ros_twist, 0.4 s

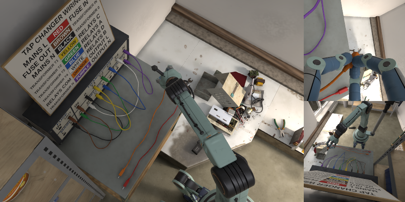R 501 -336 142, 42 -53 -73, -59 -78 23, 4, tips 0 -12 145, 4 2 142, -11 7 146. Base. Camera 298 244 1246, 16 -36 -92, -84 -54 7

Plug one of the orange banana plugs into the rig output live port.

twist: {linear: {x: 0.105, y: 0.026, z: 0.037}, angular: {x: 0.09, y: -0.18, z: 0.68}}
gripper: {position: 0.000}
thumb: {thumb_x: -0.003, thumb_y: 0.010, thumb_z: -0.005}
index: {index_x: -0.015, index_y: -0.007, index_z: -0.006}
middle: {middle_x: 0.010, middle_y: -0.008, middle_z: -0.010}
cmd_vel: {linear: {x: 0.000, y: 0.000}, angular: {z: 0.000}}
